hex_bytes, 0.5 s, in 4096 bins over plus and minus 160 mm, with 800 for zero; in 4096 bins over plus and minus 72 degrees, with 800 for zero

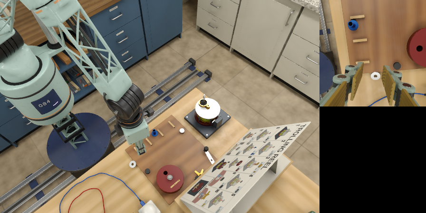R -154 922 417, -4 100 2, 43 4 -90, 43. Camera 1056, -6 83 55, 100 7 0

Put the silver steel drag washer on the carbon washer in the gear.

5618B2B2B7EA7F9727C15
